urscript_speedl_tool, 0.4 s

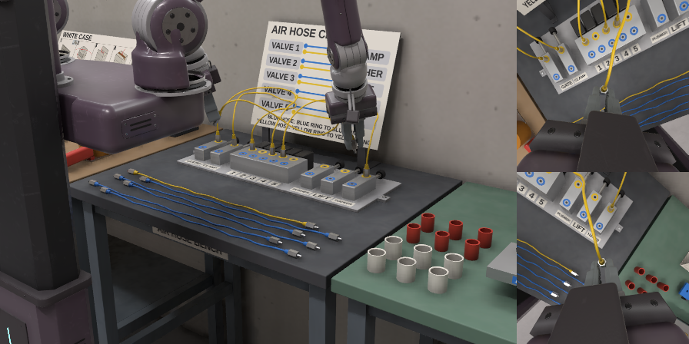R 192 437 1372, 13 92 38, 98 -17 8, 13. L -122 441 1621, 26 95 18, 23 12 -96, 13. Base. Camera 621, -1 34 94, 100 2 0

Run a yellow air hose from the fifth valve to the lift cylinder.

speedl(in_tool([0.091, -0.001, 0.026, 0.00, 0.48, 0.36]), a=5) # right
rq_move(255) # right
speedl(in_tool([0.118, 0.054, 0.018, 0.06, 0.56, -0.40]), a=5) # left
rq_move(255) # left
set_base([0.000, 0.000, 0.000])
